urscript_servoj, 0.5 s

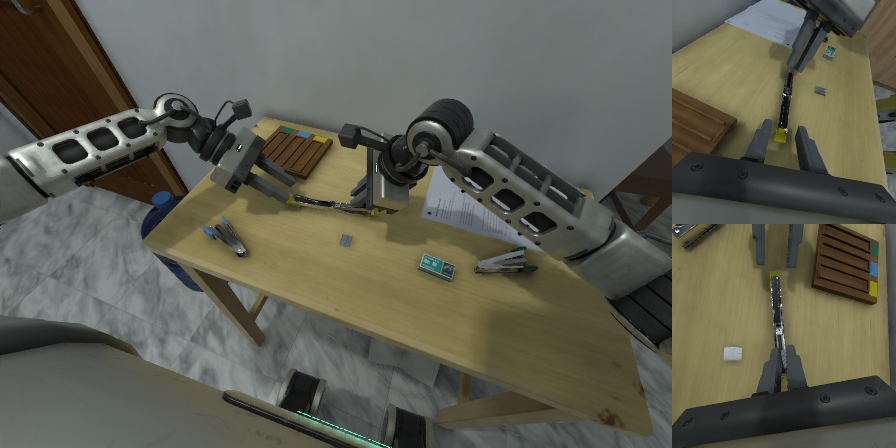R joints 58 12 -66 92 -122 76 -40, 458 90 47, 18 47 -87, 92 24 32, 9. L joints 36 63 -44 94 -63 65 -73, 442 229 43, 10 -78 -62, -99 -14 1, 33. Torso joints 305. Base. Head 18 52. Camera 111 23 420, 58 18 -79, 30 -95 0
servoj([1.0176, 0.2013, -1.1490, 1.6054, -2.1239, 1.3187, -0.6911]) # right
rq_move(235) # right
servoj([0.6245, 1.1022, -0.7734, 1.6365, -1.0939, 1.1313, -1.2779]) # left
rq_move(177) # left
set_torso([0.305])
set_base([0.000, 0.000, 0.0000])
set_head([0.3062, 0.9135])

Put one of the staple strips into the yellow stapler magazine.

servoj([1.0084, 0.1989, -1.1589, 1.5934, -2.1321, 1.3056, -0.7000]) # right
servoj([0.6197, 1.0886, -0.7802, 1.6316, -1.1061, 1.1205, -1.2832]) # left
set_base([0.000, 0.000, -0.0001])
